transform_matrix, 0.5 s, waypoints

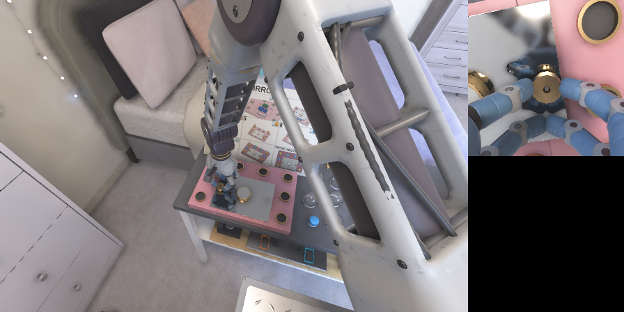R 626 360 52, 0 0 -100, 16 99 0, 21, tips 19 -17 146, 18 20 146, -18 5 142, -18 -6 142. Base. Camera 247 211 672, 62 18 -76, 28 -96 0
matrix: -0.986 0.164 0.002 0.626 0.164 0.986 0.001 0.360 -0.002 0.002 -1.000 0.052; gripper: 0.021; thumb: 0.019 -0.017 0.146; index: 0.018 0.020 0.146; middle: -0.018 0.005 0.142; ring: -0.018 -0.006 0.142
base: 0.000 0.000 0.000

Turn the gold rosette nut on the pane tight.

matrix: -0.287 0.958 0.003 0.614 0.958 0.287 -0.001 0.346 -0.001 0.003 -1.000 0.052; gripper: 0.006; thumb: 0.019 0.000 0.140; index: 0.018 -0.006 0.135; middle: -0.018 -0.006 0.137; ring: -0.018 0.005 0.137
